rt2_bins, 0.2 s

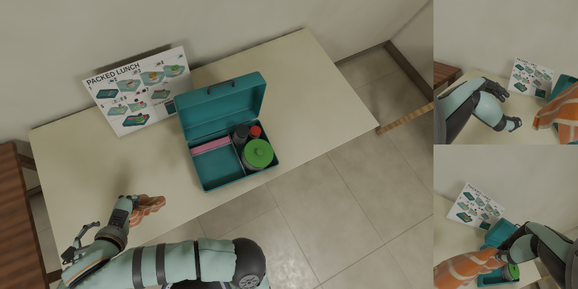R 547 -75 1191, 16 -13 -98, 77 -60 21, 0, tips 12 31 105, 17 42 105, 3 39 105. L 548 89 1003, 28 -86 -42, -95 -31 0, 44, tips 13 -11 104, 18 -68 105, 3 -67 105. Base. Camera 426 -231 1823, 27 -18 -95, -44 -90 5

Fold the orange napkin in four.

0 128 128 128 128 128 128 255 128 128 128 128 128 128 128 128 128 128 128 128 128 128 128 117 128 128 128 128 128 128 128 128 128 128 128 128
